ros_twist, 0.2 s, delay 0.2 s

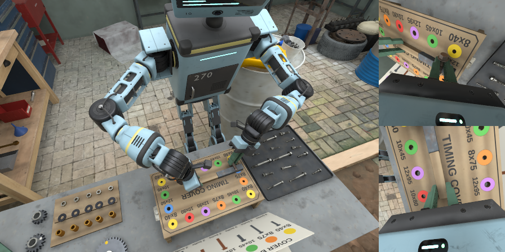R 526 -239 135, 0 38 -92, 100 0 1, 21. L 499 -75 143, 14 -47 -87, 1 88 -47, 11. Base. Camera 806 -358 838, -61 20 -77, 34 94 -2

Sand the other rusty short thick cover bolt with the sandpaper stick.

right_twist: {linear: {x: 0.000, y: 0.000, z: 0.000}, angular: {x: 0.00, y: 0.00, z: 0.00}}
right_gripper: {position: 0.000}
left_twist: {linear: {x: -0.002, y: 0.079, z: 0.000}, angular: {x: 0.00, y: 0.00, z: 0.00}}
left_gripper: {position: 0.000}
cmd_vel: {linear: {x: 0.000, y: 0.000}, angular: {z: 0.00}}
